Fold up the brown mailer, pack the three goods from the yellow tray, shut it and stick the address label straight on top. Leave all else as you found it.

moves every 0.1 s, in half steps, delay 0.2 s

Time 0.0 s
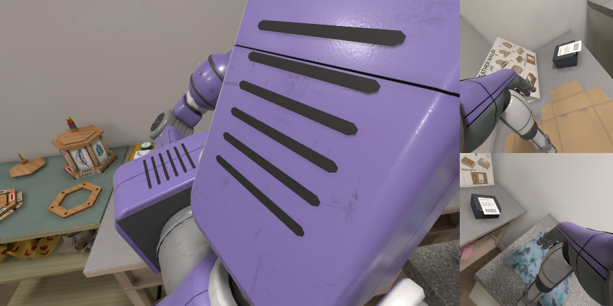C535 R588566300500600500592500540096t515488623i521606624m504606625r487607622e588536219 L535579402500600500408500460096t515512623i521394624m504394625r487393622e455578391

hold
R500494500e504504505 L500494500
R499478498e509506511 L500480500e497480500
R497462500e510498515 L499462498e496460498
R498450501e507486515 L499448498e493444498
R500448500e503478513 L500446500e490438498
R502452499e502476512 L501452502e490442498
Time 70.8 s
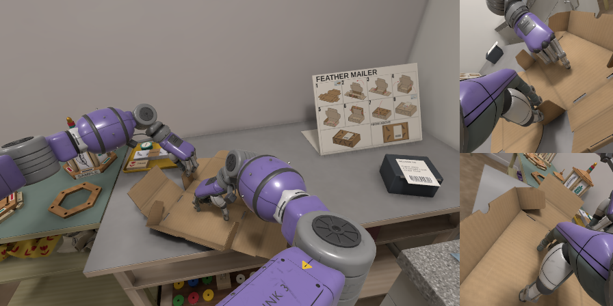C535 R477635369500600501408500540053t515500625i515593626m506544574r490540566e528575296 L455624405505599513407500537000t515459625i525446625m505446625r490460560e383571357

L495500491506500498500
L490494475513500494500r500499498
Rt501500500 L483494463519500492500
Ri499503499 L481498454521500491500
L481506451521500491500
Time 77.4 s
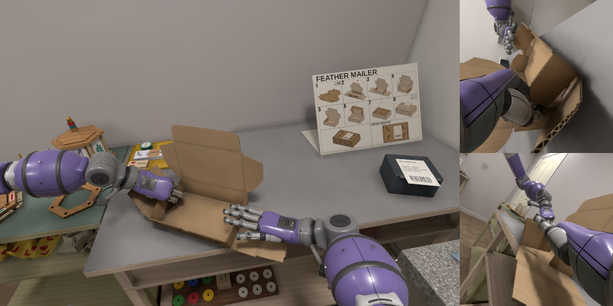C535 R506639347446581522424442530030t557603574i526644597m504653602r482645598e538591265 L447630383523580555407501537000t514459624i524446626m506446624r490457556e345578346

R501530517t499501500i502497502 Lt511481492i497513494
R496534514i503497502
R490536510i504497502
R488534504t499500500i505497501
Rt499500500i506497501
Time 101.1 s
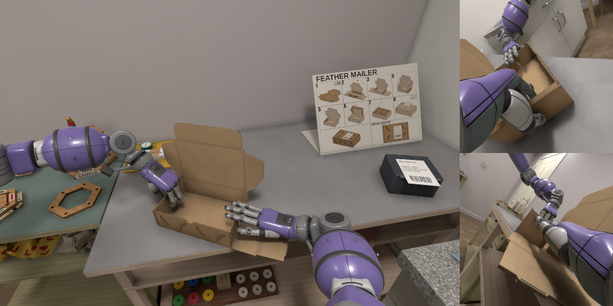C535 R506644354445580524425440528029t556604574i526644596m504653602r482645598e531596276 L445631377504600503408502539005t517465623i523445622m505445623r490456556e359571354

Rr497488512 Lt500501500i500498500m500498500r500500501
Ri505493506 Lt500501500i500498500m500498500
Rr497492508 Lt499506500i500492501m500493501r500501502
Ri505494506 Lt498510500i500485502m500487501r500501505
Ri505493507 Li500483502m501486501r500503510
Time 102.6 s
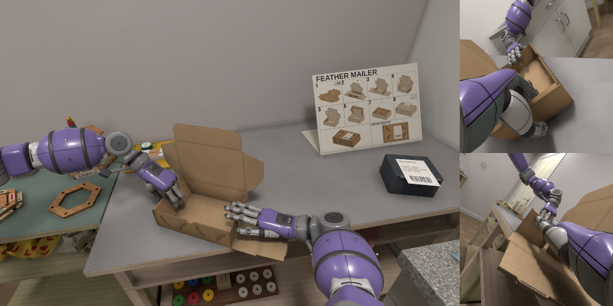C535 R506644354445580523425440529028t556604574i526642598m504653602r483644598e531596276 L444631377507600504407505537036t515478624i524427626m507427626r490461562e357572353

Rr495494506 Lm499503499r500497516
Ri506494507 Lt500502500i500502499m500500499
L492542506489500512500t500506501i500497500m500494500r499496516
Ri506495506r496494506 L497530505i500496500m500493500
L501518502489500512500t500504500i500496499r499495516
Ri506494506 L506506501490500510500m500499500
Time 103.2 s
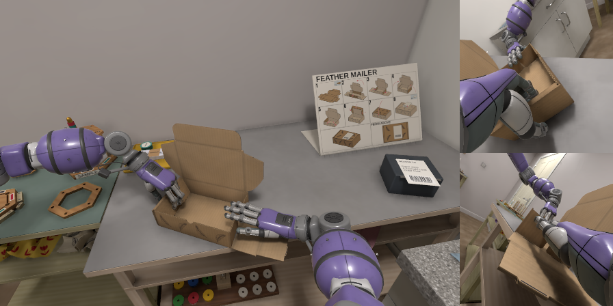C535 R505644354445580523425440529030t556604574i527644596m504653602r482644598e531596276 L444630377507600504407506537038t515480624i524427625m506426625r490462564e357572353

Ri505494507 L509488498492500512500i500498500r500496512e520480509
Ri504494507 L507468497494500512500r500497509
Ri503492509 L506452498499502511500r500497503
Rr495493508 L503444500500502510500r500501491
Ri503491510 L501458502501500507500r500502488
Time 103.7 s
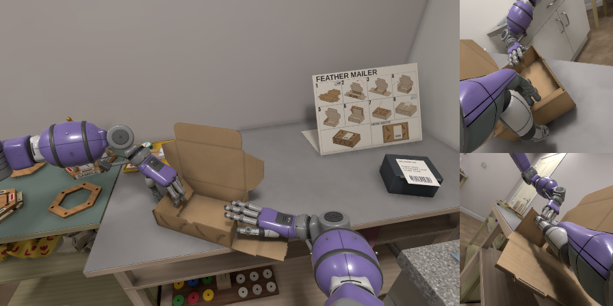C535 R506644355445580523425440528031t556604574i528646593m504653602r483645597e531596276 L445626377502600501407501536047t515484624i524422625m506422625r490458580e359568354

Lr500502490
Ri503492508 Lr500501495
Lr500501497
Rr496491510 L501502502
Ri503493507
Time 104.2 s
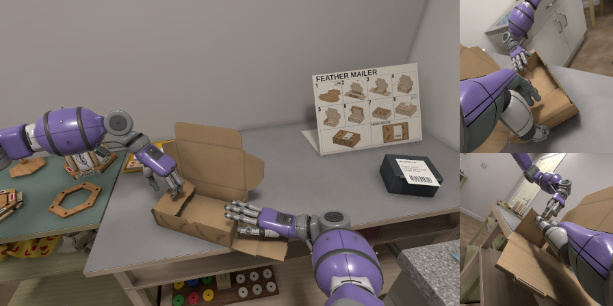C535 R506644355444580523425440528029t556604574i528644596m504653602r482647596e531596276 L445617377497600501407497536047t515484624i524422625m506422625r490459567e360563355

Rr495490510
L500502500
Ri503494506
L501502502
Rr494492508
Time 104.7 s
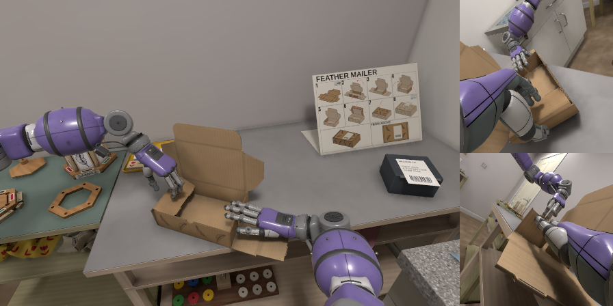C535 R506644354445580524425440528029t556604574i527643597m504653602r483645598e531596276 L445617377497600501407497536047t515484624i524422625m506422625r490460566e360563355

hold
L503506500499500498500
L509518495497500490500
L515530493493500485500
L517538492494500487500
Rr494492508 L516538495499500496500e508516501
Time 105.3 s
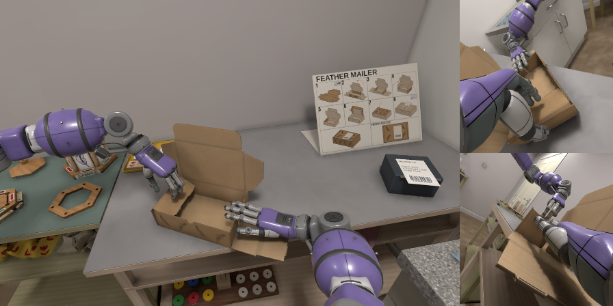C535 R506644354445580524425440528029t556604574i527643597m504653602r483645597e531596276 L445619376499600501407499536047t515484624i524422625m506422625r490460566e359565355

L513536497505500509500e521500507
Rr493492508 L509532498507500518500e523494507
L506518501e517494505
Ri504494507
L501504502t501497500
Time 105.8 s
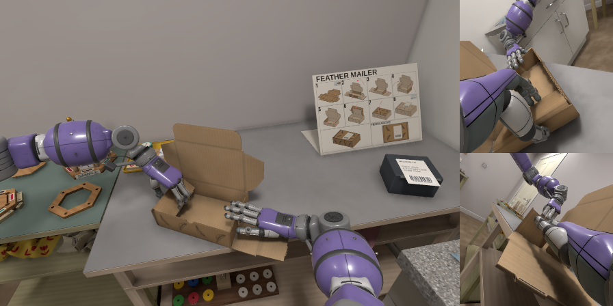C535 R506644354445580524425440528029t556604574i526643597m504653602r483645597e531596276 L448627374499600501407499536049t515486624i524422625m506422625r490460566e362568355

Rr494491508
Lt501498500i500501500
Ri504493508 L501504502501500504500t500499500i500507500
Rr495491509 L503504500502500506500t500498500i500505500
Ri504492509r495490509 L501506502503500510500t501484498i499506499m500507499r500499499
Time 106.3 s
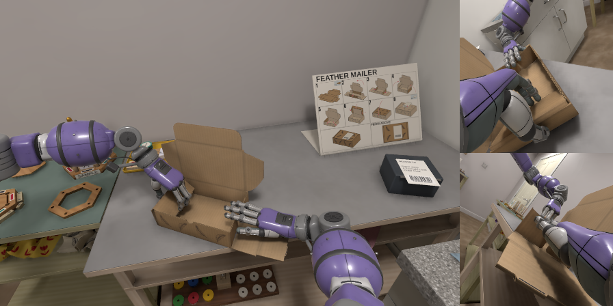C535 R506644354445580524425440528030t556604574i527644596m504653602r482644598e531596276 L448628374497600501407497536048t515486624i524422625m506422625r490460566e363567356

Rr495491509 L500508503504500512500t502471494i499509498m500513497r500500497
Ri504491510 L498510504507500515500t503465490i498513497m500515495r500500497
Ri503490510r495491509 L501512502505500516500t503471491r500500497
Rr495492508 L504514499505500516500t503471490i499512497m500511497r500500497
L507514499504500515500i500510498m500508499r500500497
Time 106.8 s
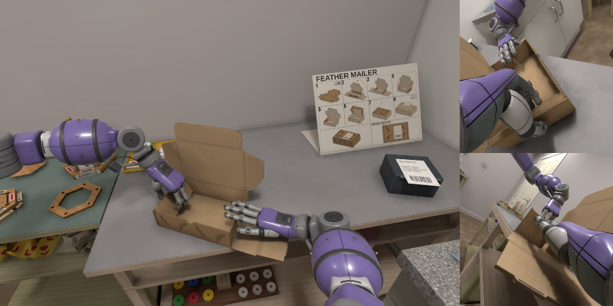C535 R505644355444580523425440528030t556604574i527645595m504653602r482644598e531596276 L447629375488599505407487536025t515474623i523433624m506433622r490460563e365566356

Ri504493506r495493507 L507516497504500512500t502476492m500505500r500499497
L509520495t502482495i500502500m500501501r500499497
Rr496493507 L510518497500502503500t501489498i500497501m500497502r500499497
Ri504495506 Lt501494499i501493502m500494502
Rr496493508 Lt500497500i501493502m500493502r500499498
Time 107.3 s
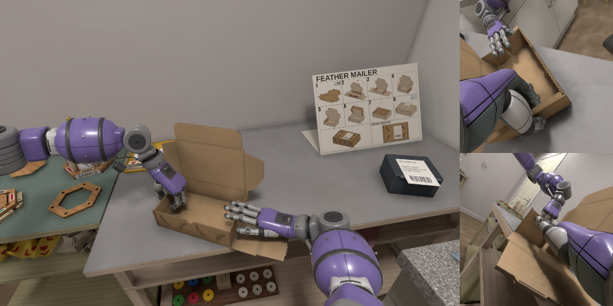C535 R505644354445580523425440528028t556604574i527642598m504653602r482645597e531596276 L446631376476597510409475534010t515468622i522444622m506443621r490459559e369564357

L506508498500500500500t500499500i501494502m500494502
Lt499500500i500496501m500496502r500499500
Rr496492508 Lt500501500i500497501m500497501r500500502
Lr500501503
L503504500r500501504
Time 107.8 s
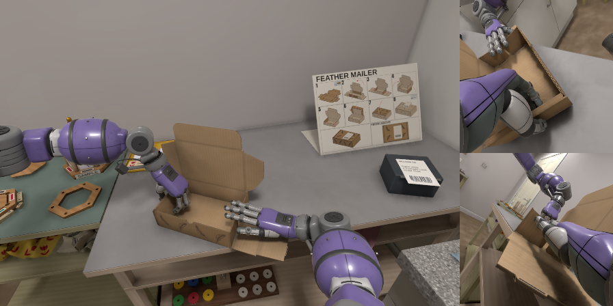C535 R506644354445580524425440528029t556604574i527644596m504653602r482647595e531596275 L447632375476597510410474535024t515473624i523434625m506434624r490458556e370564357

Rr495491509 Lt501491498i499505498m500503499
Ri504492508 Lt503479494i499511497m500509497r500500501
L500504503500500503500t504469489i498515495m499514495r500500498
L501502502m499510496r500499497
Lt503472489i499510497m500508497
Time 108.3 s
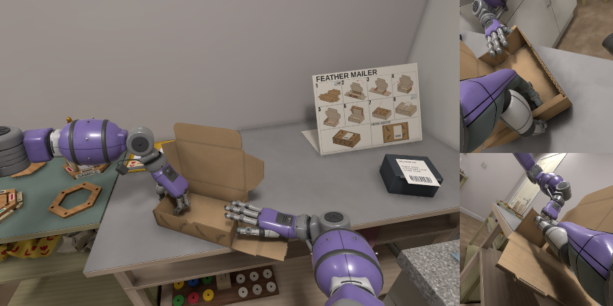C535 R506644354445580523425440528029t556604574i527644596m504653602r482645597e531596276 L447632375476597510410474535021t515472624i523437624m506436624r490458560e370564357

L507502497500500500500t503473489m500505499r500499498
Lt503472488i500507498
R502520499r495491509 L507502497t503471487i499507497m500505499
L506502498r500500499
R503518498 L506502498499502498500
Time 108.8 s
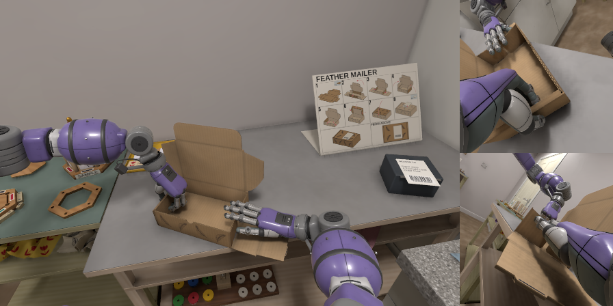C535 R505644355445580523425440528029t556604574i527643597m504653602r482645597e531596276 L445632376474596510410472534005t516466623i522446622m506446621r490457556e370564357

R503518498i503494507 L506502498498500497500
R502516499 L506502498
L506502498499500498500
Ri503494506r496493508 L506502498i499508497
hold
Rr496493507
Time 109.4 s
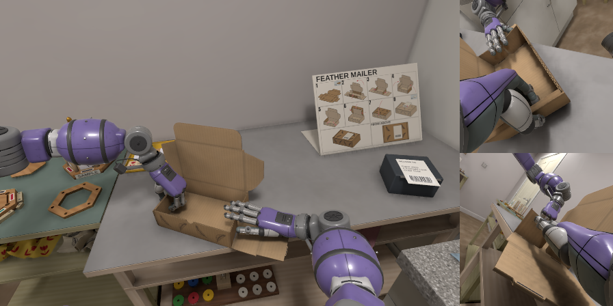C535 R505644354445580523425440528029t556604574i527643597m504653602r482644599e531595275 L445632376476597509410474534005t516465623i522446622m506445622r490457556e369564357

Rr496492508 L506502498
L503500500494500489500
Ri503496504 L497496502488500476500
R500514497r496493507 L494498505487500467500e454520488
R500508497i502496504 L494500505488500466500t503473488i499509496
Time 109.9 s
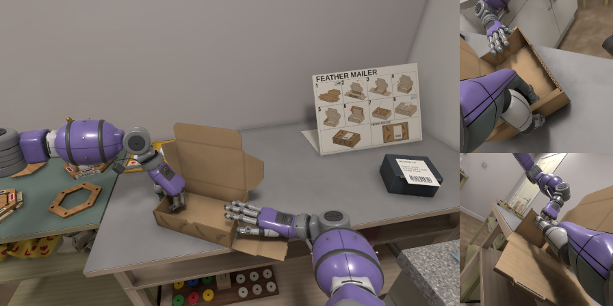C535 R506644354445580523425440528029t556604574i527642598m504653602r482645598e531595275 L445632376481598507409479535004t516465623i522446623m506445622r490457556e368565357

R502506499 L494502505491498476500m499505498
Ri502497503 L494506505493498488500t502471486m499504498
hold
Rr497495505 Lm500503498
R500510500 Lt502471487i500507497
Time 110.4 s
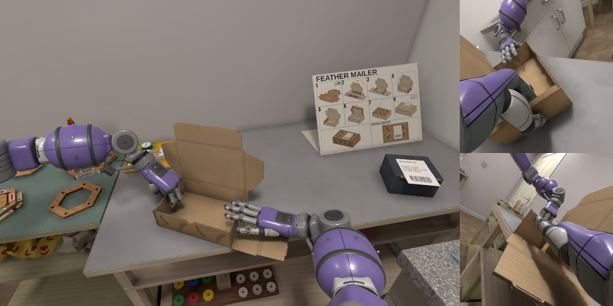C535 R506643354446581523424441529028t556604574i527641599m504653602r482643599e532595275 L445631376499600502407499538004t516466623i521447622m505446622r490456556e360569355

Ri502499502r497496504 L492514506t501476490i500505498m500501500
L488522507495496494500t500479492i500503499m500499501
Ri502499501 L485530510t500481493i500502499m500498501
Ri502497503r497497503 L482540509493494495500t501483494i500501500m500501499
Rr498497503 L480542511492494496500t501483494i500501499
